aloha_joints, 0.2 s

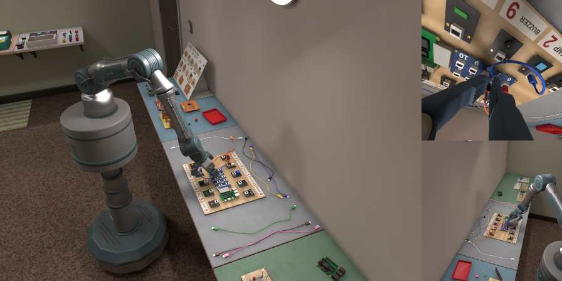R joints 78 63 91 60 32 -124, 271 -582 47, 48 -4 -88, 13 99 2, 9. Torso joints 308. Base. Camera -499 -1428 1063, 54 60 -58, 73 -68 -3
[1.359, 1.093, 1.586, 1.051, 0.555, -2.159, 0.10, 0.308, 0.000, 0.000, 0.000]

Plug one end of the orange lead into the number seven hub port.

[1.359, 1.088, 1.610, 1.081, 0.544, -2.193, 0.08, 0.308, 0.000, 0.000, 0.000]
